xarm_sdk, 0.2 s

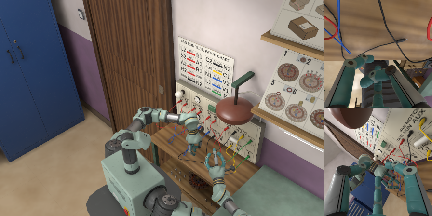R 499 -40 250, 56 79 26, 19 18 -96, 40, tips 0 -28 146, 24 14 147, -24 14 147. L 526 141 99, 1 -16 -99, 66 -74 13, 28, tips 0 -28 102, 17 -10 146, -16 -10 146. Base. Camera -364 -879 1551, 43 65 -63, 80 -59 -7
right.set_servo_cartesian([498.8, -40.1, 250.2, -75.1, -2.9, -36.0])
right.set_gripper_position(240)
right.move_thumb(0.0, -28.5, 146.3)
right.move_index(23.9, 13.8, 146.6)
right.move_middle(-24.4, 14.1, 146.5)
left.set_servo_cartesian([526.1, 140.8, 98.7, 172.5, 5.4, 41.0])
left.set_gripper_position(170)
left.move_thumb(0.0, -28.4, 102.4)
left.move_index(16.9, -9.5, 146.5)
left.move_middle(-16.3, -9.6, 146.4)
base.move(0.0, 0.0, 0.0)

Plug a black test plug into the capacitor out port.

right.set_servo_cartesian([490.7, -95.5, 235.3, -81.5, -0.2, -32.3])
right.set_gripper_position(242)
right.move_index(23.8, 13.7, 146.6)
right.move_middle(-24.3, 14.0, 146.6)
left.set_servo_cartesian([536.9, 126.8, 55.4, 176.7, -0.2, 32.7])
left.set_gripper_position(168)
left.move_index(16.9, -9.1, 146.5)
left.move_middle(-16.9, -10.0, 146.3)
